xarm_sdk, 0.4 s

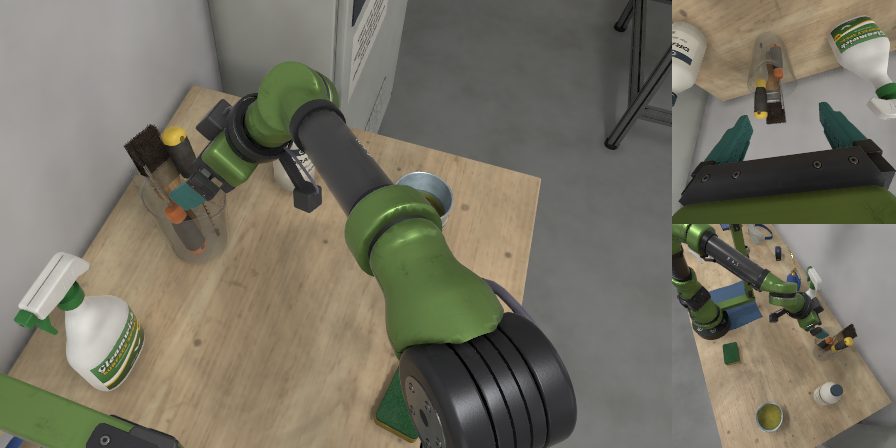R 307 357 1174, 9 58 -81, -99 15 0, 94. Camera -60 102 1732, 52 13 -85, 30 -95 4
arm.set_servo_cartesian([307.2, 357.2, 1174.3, -179.8, 36.0, -98.6])
arm.set_gripper_position(848)

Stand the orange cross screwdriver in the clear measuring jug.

finish()
